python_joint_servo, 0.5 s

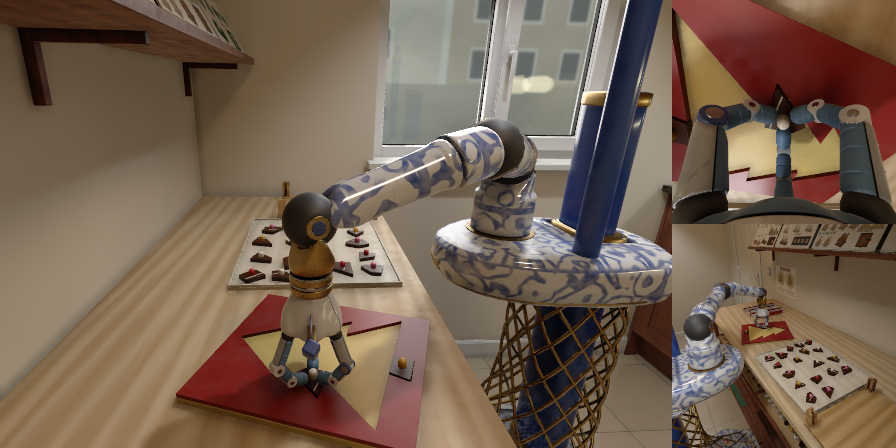R joints -63 75 -55 55 57 73 48, 524 409 20, -1 1 -100, 86 -51 -1, 18, tips 0 -17 133, 15 8 132, -15 8 132. Torso joints 582. Base. Camera 525 908 435, -6 -95 -32, -100 6 2
arm.servo_j([-1.098, 1.308, -0.964, 0.959, 0.994, 1.274, 0.842])
arm.gripper.move(0.018)
arm.move_thumb(0.000, -0.017, 0.133)
arm.move_index(0.015, 0.008, 0.132)
arm.move_middle(-0.015, 0.008, 0.132)
torso.move(0.582)
base.move(0.000, 0.000, 0.000)

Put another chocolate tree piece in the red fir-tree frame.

arm.servo_j([-1.097, 1.301, -0.965, 0.954, 0.989, 1.282, 0.846])
arm.gripper.move(0.006)
arm.move_thumb(0.000, -0.009, 0.133)
arm.move_index(0.009, 0.005, 0.132)
arm.move_middle(-0.009, 0.005, 0.132)
